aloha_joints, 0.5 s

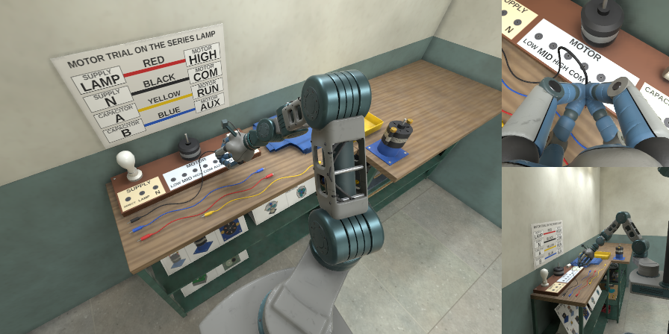R joints 62 -52 28 118 -33 1 93, 617 -49 113, 54 45 -71, 10 -87 -48, 2, tips 0 -8 156, 8 0 156, 0 13 158, -13 0 158. Torso joints 578. Base. Camera 11 129 749, 60 -29 -74, -44 -90 0
[1.084, -0.902, 0.483, 2.063, -0.575, 0.026, 1.625, 0.01, 0.000, -0.008, 0.156, 0.008, 0.000, 0.156, 0.000, 0.013, 0.158, -0.013, 0.000, 0.158, 0.578, 0.000, 0.000, 0.000]

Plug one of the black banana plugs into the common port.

[1.011, -1.020, 0.511, 2.275, -0.434, -0.565, 1.863, 0.00, 0.000, 0.007, 0.147, -0.013, 0.000, 0.142, 0.000, -0.014, 0.141, 0.013, 0.000, 0.141, 0.577, 0.000, 0.000, 0.000]
